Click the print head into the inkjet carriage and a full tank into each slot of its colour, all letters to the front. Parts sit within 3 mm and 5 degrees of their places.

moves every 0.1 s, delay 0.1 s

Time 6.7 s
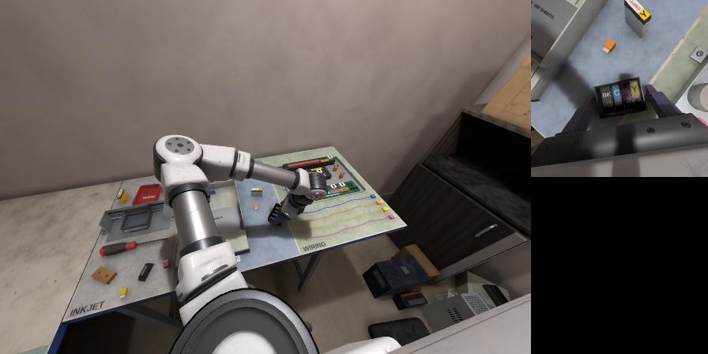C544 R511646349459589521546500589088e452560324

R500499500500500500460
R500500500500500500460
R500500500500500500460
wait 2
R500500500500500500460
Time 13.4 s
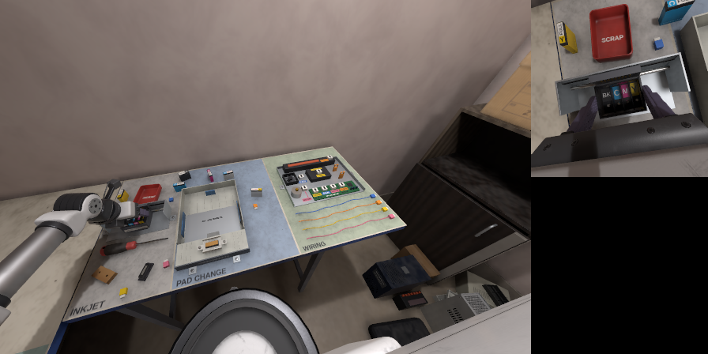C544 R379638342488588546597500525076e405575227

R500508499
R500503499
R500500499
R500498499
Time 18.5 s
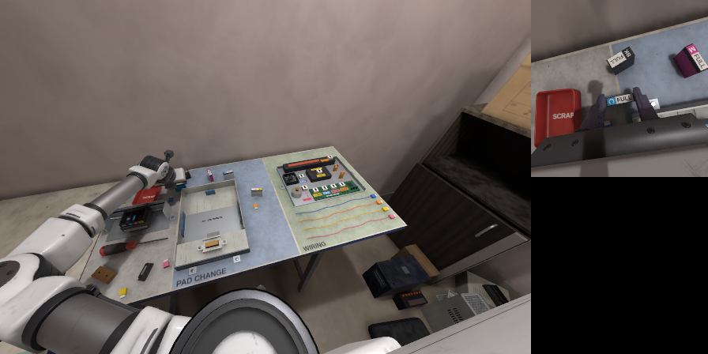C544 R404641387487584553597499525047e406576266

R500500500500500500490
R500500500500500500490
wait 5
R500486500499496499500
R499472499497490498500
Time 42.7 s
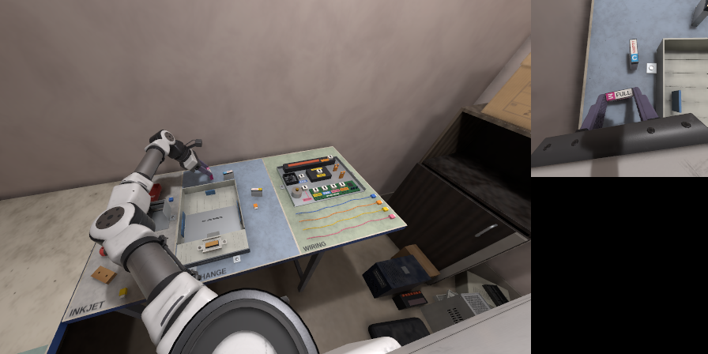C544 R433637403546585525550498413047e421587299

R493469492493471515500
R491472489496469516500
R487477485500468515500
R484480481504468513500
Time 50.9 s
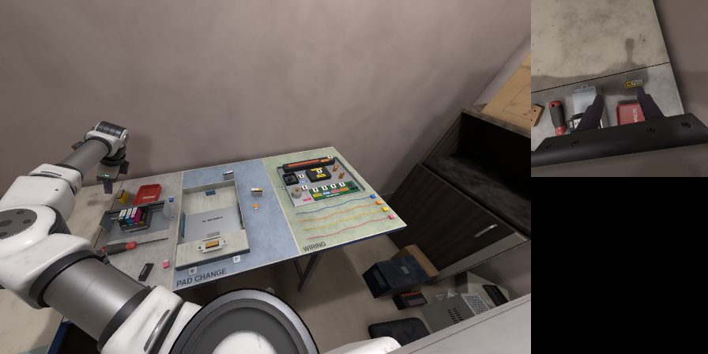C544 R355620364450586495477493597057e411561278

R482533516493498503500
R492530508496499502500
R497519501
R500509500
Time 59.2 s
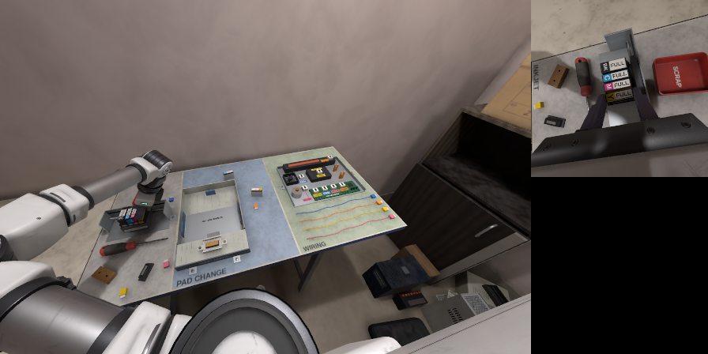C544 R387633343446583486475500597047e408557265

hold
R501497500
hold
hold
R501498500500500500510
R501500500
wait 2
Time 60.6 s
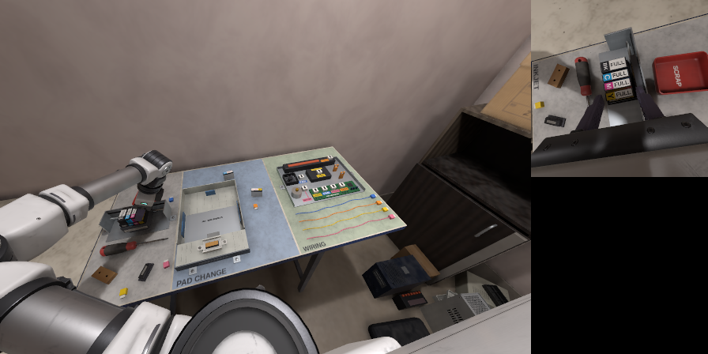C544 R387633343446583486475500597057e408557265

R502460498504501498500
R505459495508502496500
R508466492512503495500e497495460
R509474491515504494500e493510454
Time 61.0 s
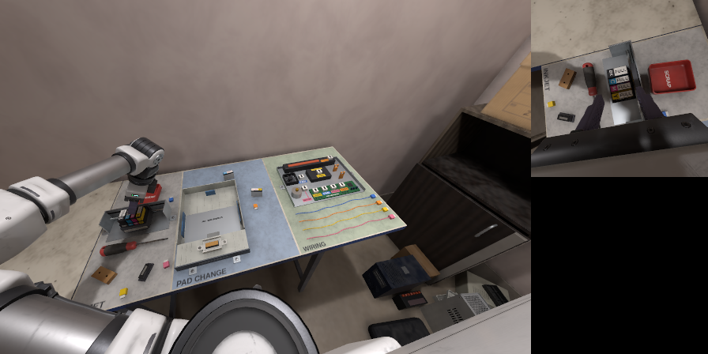C544 R388619342448585491477496597057e409550259

R509481491516504493500e494514452
R509483491517504492500e497513453
R510486491516504493500
R509487492515504493500
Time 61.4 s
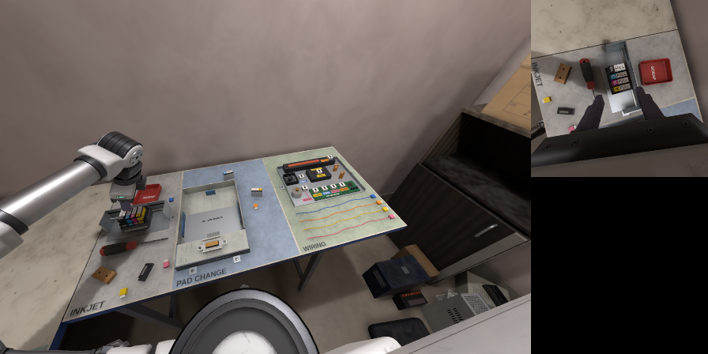C544 R392610338457589513481477595057e407554240

R508491493513504494500
R505493495510503496500
R503496497505501498500
hold
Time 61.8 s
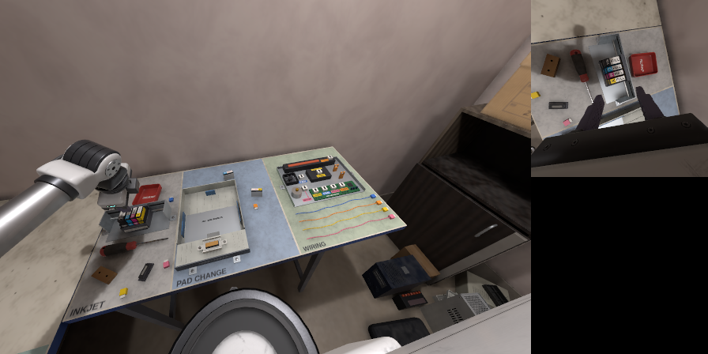C544 R395606335465588532484461590057e408559226

hold
hold
hold
hold
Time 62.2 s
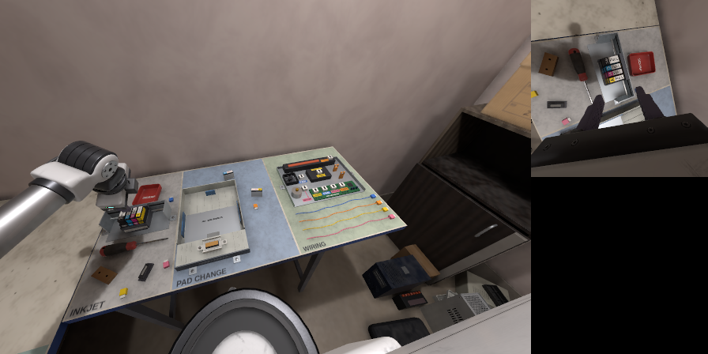C544 R395605335465588533483460590057e408559225

hold
hold
hold
hold
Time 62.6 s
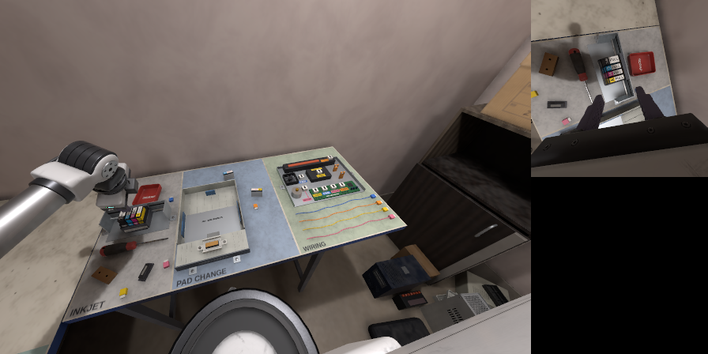C544 R395605335465588533483460590057e408559225

done
